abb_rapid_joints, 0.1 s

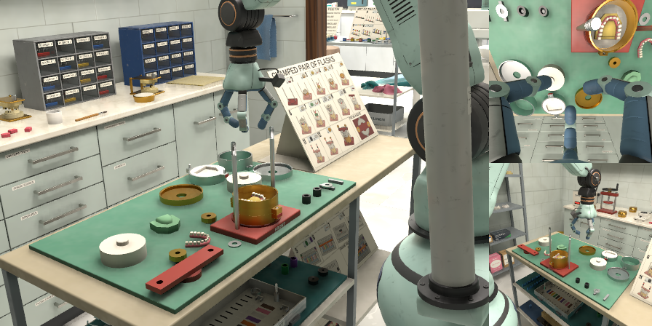R joints 9 15 103 1 55 -71, 453 -75 187, 0 0 -100, 49 87 0, 46, tips 0 -37 139, 24 14 133, -25 14 133. Torso joints 290. Base. Camera -246 839 499, 58 -75 -32, -80 -60 -4
MoveAbsJ [9.4,15.4,103.2,1.4,54.7,-70.7], vmax, fine, tool0;
g_MoveTo 45.9;
Set_thumb [0.0,-37.1,139.1];
Set_index [23.7,13.7,132.7];
Set_middle [-24.7,14.1,132.9];
Set_torso [289.6];
Set_base [0.0,0.0,0.0];

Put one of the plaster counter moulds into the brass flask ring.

MoveAbsJ [11.8,22.8,99.8,1.6,50.2,-73.2], vmax, fine, tool0;
g_MoveTo 36.9;
Set_thumb [0.0,-27.1,133.1];
Set_index [21.8,12.3,133.3];
Set_middle [-21.7,13.1,132.9];
Set_base [-0.1,0.0,0.0];
